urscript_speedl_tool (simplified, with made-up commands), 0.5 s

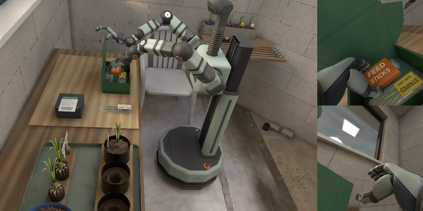R -286 697 1528, -92 34 -20, -40 -77 49, 56, tips 13 5 104, 17 74 106, 3 73 105, -10 74 102. L -146 797 1293, -2 95 31, 100 0 8, 55, tips 13 -6 105, 18 -73 105, 3 -75 105, -10 -75 102. Base. Camera 903, 8 62 78, 99 -13 0

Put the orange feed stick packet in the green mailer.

right: speedl(in_tool([0.000, 0.000, 0.000, 0.00, 0.00, 0.00]), a=5)
right: rq_move(78)
right: set_thumb([0.000, 0.000, 0.000])
right: set_index([0.000, 0.000, 0.000])
right: set_middle([0.000, 0.000, 0.000])
right: set_ring([0.000, 0.000, 0.000])
left: speedl(in_tool([-0.021, -0.017, 0.075, 0.00, 0.00, 0.00]), a=5)
left: rq_move(127)
left: set_thumb([0.000, 0.000, 0.000])
left: set_index([0.000, 0.000, 0.000])
left: set_middle([0.000, 0.000, 0.000])
left: set_ring([0.000, 0.000, 0.000])
set_base([0.000, 0.000, 0.000])
